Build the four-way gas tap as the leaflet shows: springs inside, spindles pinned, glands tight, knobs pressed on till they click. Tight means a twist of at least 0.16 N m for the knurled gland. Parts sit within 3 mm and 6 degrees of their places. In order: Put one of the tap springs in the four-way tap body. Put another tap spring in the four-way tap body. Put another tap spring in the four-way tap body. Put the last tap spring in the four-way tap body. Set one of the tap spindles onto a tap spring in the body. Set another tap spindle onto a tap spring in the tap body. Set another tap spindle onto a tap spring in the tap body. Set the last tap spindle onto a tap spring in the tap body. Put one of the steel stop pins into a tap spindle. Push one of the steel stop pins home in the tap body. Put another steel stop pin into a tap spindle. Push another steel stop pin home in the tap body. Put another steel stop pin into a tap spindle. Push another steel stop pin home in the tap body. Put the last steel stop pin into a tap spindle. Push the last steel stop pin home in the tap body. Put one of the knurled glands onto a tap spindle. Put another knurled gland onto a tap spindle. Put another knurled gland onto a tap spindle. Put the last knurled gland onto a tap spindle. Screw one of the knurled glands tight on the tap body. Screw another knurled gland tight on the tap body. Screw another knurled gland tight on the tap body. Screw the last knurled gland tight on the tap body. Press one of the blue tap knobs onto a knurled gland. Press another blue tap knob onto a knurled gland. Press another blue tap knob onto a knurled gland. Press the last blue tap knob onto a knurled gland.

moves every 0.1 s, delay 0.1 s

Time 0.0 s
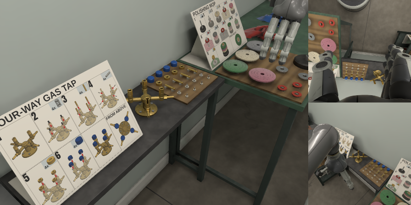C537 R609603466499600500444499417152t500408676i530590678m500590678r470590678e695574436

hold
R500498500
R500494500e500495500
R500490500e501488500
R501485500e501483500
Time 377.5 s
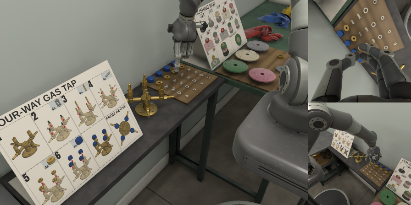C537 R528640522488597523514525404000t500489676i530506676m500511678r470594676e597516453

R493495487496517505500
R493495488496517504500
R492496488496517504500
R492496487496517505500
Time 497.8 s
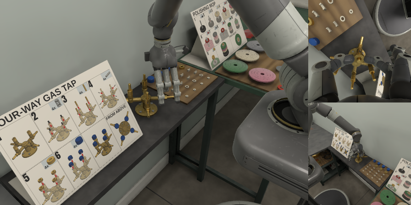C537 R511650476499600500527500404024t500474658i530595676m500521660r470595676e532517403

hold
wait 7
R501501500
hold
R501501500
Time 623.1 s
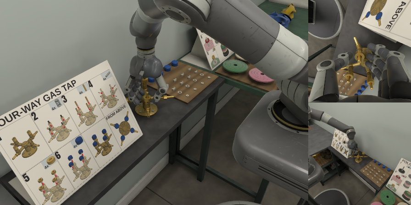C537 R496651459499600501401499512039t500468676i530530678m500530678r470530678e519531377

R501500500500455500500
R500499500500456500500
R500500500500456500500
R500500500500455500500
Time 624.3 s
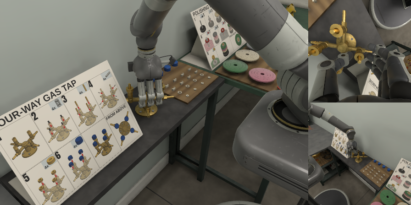C537 R497651458499600499540499408039t500468676i530530678m500530678r470530678e526522385

R501500501500456500500
R501500501500456500500
R500500500500455500500
R500500500500455500500
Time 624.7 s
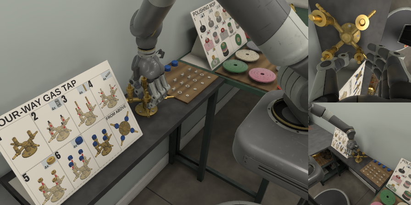C537 R497651459500600499589499455039t500468676i530530678m500530678r470530678e529519390

R500499500500456500500
R500499500500456501500
R500500500500456500500
R500500501500456500500
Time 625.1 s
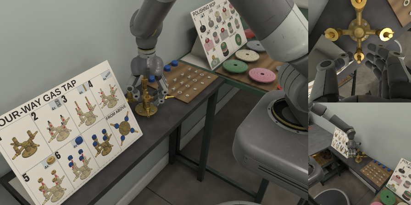C537 R497651459501600499597499523039t500468676i530530678m500530678r470530678e533515395

R499500501500456500500
R500499500500456500500
R500500500500455500500
R500500500500455500500
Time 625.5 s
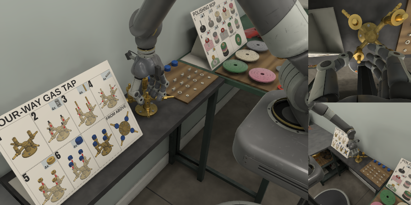C537 R497651459502600500559499581039t500468676i530530678m500530678r470530678e536513400

R499500500500456501500
R500500500500456500500
R500500500500456500500
R499500500500457500500
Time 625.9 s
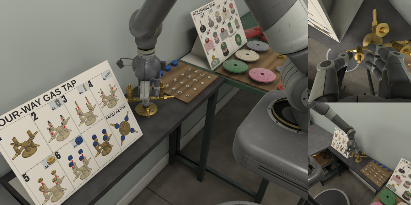C537 R497651459501600501494499600039t500468676i530530678m500530678r470530678e540511405

R501500500500465500500
R501499500500476500500
R500499500500487500500
hold
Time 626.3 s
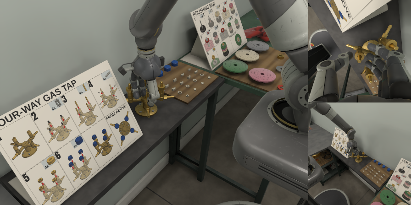C537 R497651459500600501455499589039t500468676i530530678m500530678r470530678e542510408

hold
Rt500504500i500496500m500496500r500496500
Rt500510500i500489500m500489500r500490500
Rt500503499i500499500m500499500r500499500
Rt500502500i500498500m500498500r500498500
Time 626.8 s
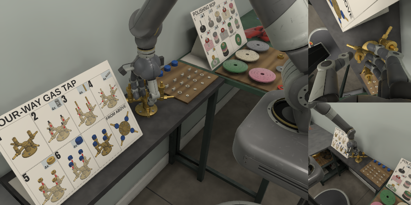C537 R497651459500600501455499589028t500473676i530525678m500525678r470525678e542510408

Rt500501500i500500501r500499500
Rt500504500i500497500m500497500r500497500
Rt500507498i500495499m500495499r500496499
Rt500508498m500495499r500496499
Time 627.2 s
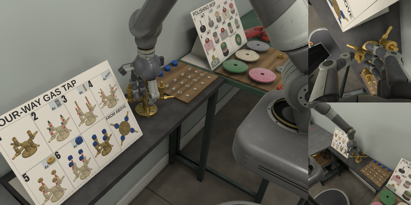C537 R497651459500600501456499590026t500474676i530523678m500524678r470523678e542510408

Ri500497499
Rt500507498i500498499
Rm500495499r500498500
Ri500498500
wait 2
R500500501500508500500t500507498
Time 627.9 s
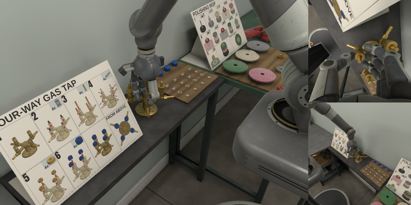C537 R497651459500600501456499590025t500476675i530519677m500524678r470519677e542510408

R500500501500516500500m500494499r500499500
R500500501500525500500
R500500501500532500500
R500500501500534500500
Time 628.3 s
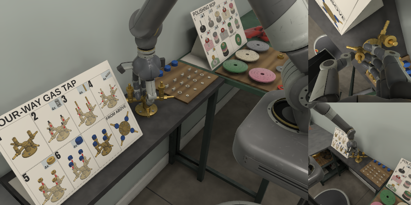C537 R497651459501600501484499599024t500476675i530519677m500523678r470518677e541511405

R500500501500535500500
R501500501500535500500
R501500501500535500500
R501500501500535500500
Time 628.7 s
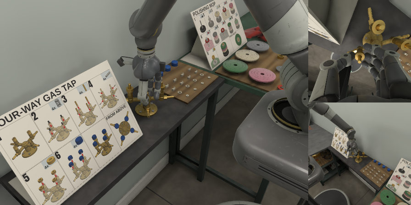C537 R497651459501600501537499593024t500476676i530519677m500523678r470518677e538512402

R501500501500534500500
R501501501500534500500
R501500501500535500500
R501500500500535500500
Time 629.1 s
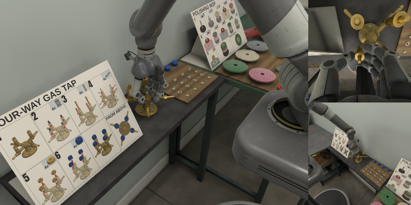C537 R497651459501600500579499561024t500475676i530519677m500523678r470518677e535514398

R502501500500534500500
R502500500500534500500
R501500500500535500500
R501500500499535500500
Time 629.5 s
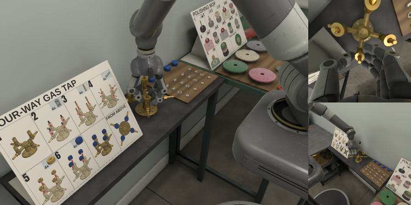C537 R497651459500600500599500511024t500475676i530519677m500523678r470518677e532516394

R501500500499534500500
R501501499500534500500
R501501499500534500500
R501500499500534500500
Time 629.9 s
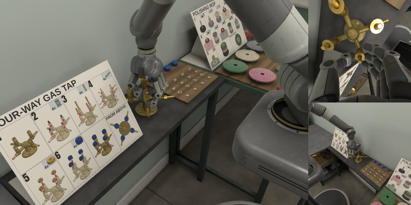C537 R497651459500600499591500459024t500475676i530519677m500523678r470518677e529518390

R501500499500534499500
R501501499500534499500m500494498
R501501499500535500500
R501500499500535500500
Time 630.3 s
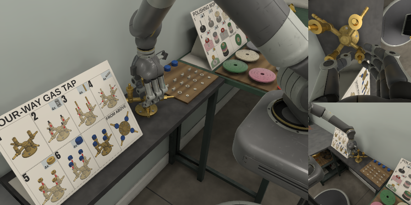C537 R497651459500600499557500418024t500475676i530519677m500523678r470518677e527521386

R501500499499534500500
R500501499499534500500
R500501499500534500500
R500500499500534500500
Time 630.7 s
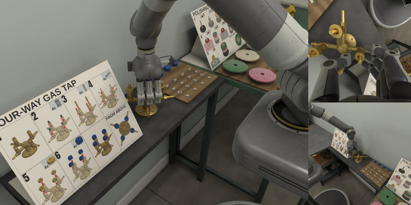C537 R497651459499600499506499400024t500476676i530519677m500523678r470518677e524524384

R500500499500534500500
R500500499500534500500
R500500499500534500500
R500500499500534500500
